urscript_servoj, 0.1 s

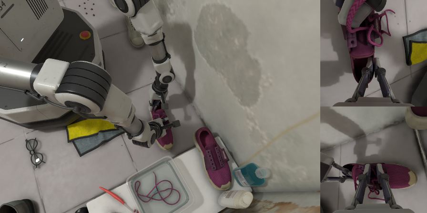R joints 97 -7 79 97 -36 61, 624 -58 100, 24 61 -76, 62 -70 -36, 16. L joints 96 -20 75 52 -30 -87, 538 6 63, -11 -35 -93, -85 -45 27, 3. Torso joints 30. Camera 648 -360 947, -8 40 -91, 95 32 5
servoj([1.6890, -0.1247, 1.3704, 1.6870, -0.6261, 1.0727]) # right
rq_move(212) # right
servoj([1.6795, -0.3494, 1.3048, 0.9016, -0.5288, -1.5263]) # left
rq_move(246) # left
set_torso([0.030])

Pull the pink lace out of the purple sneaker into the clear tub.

servoj([1.6742, -0.1298, 1.3599, 1.7003, -0.6233, 1.0620]) # right
servoj([1.6799, -0.3486, 1.3072, 0.9138, -0.5259, -1.5402]) # left
rq_move(254) # left
